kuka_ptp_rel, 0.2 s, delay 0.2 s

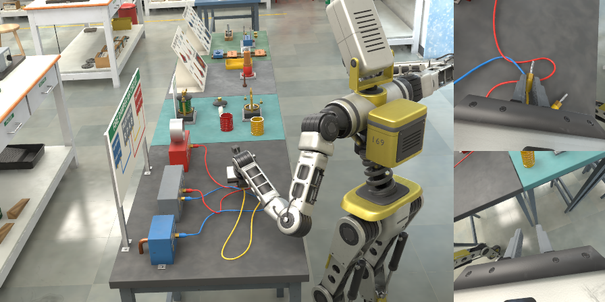R joints 76 94 -85 123 -84 43 -16, 410 -313 156, 49 41 -77, 64 -77 0, 28. L joints -19 34 16 128 -124 75 -24, 370 284 47, 52 -36 -78, -58 -82 -1, 14. Torso joints 463. Base. Camera -1005 1377 1088, 71 -53 -46, -62 -78 -6

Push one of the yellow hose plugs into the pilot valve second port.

L: PTP_REL {A1 1.89, A2 -2.33, A3 -1.30, A4 0.45, A5 -7.21, A6 1.11, A7 7.31}
L: GRIP(0.1)
